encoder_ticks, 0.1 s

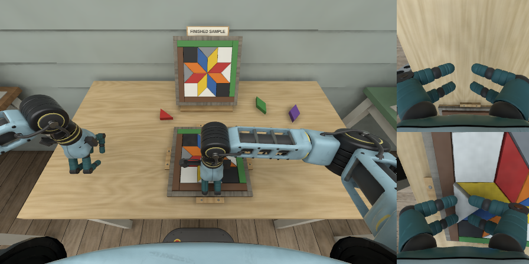R joints 60 28 -86 119 -114 93 -91, 310 -37 24, -8 0 -100, 100 0 -8, 15, tips 19 -16 109, 19 16 108, -19 16 108, -19 -15 109. L joints 45 86 -57 127 -100 82 42, 360 332 77, 0 0 -100, 100 2 0, 24, tips 19 20 109, 19 -20 109, -19 -20 109, -19 20 109. Torso joints 698. Base. Head 0 55. Camera 125 2 567, 57 0 -82, 0 -100 0
2735,2371,1065,3398,755,3105,1014,15,19,-16,109,19,16,108,-19,16,108,-19,-15,109,2556,3021,1397,3492,909,2981,2526,24,19,20,109,19,-20,109,-19,-20,109,-19,20,109,698,0,0,2048,2048,2674

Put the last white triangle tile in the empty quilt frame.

2732,2372,1061,3398,749,3101,1014,1,19,-12,106,19,8,103,-19,8,103,-19,-9,105,2556,3022,1397,3492,910,2981,2526,24,19,20,109,19,-20,109,-19,-20,109,-19,20,109,698,0,0,2048,2048,2674
